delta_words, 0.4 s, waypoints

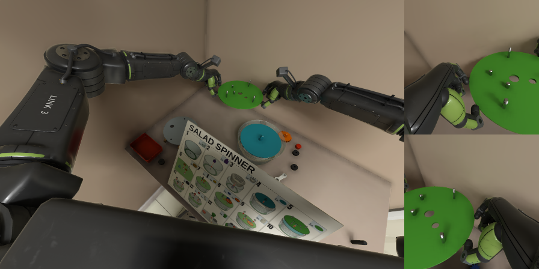R 256 452 484, -46 87 15, 30 0 95, 29, tips 16 16 107, 16 77 108, 6 44 74, -10 40 66, -22 39 60. L 76 452 541, 46 88 -14, -31 0 -95, 29, tips 17 -16 107, 16 -78 108, 6 -44 74, -10 -40 66, -22 -39 60. Base. Head 9 56. Camera 609, 0 83 56, 100 0 0

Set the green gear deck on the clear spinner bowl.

R right 40 up 6 near 70 cw 8 open 1t502500500i500499500m500500500r500500500l500500500 L right 52 up 6 near 48 cw 8 close 2t501499499i500502500m500500500r500500500l501500499 B500500500
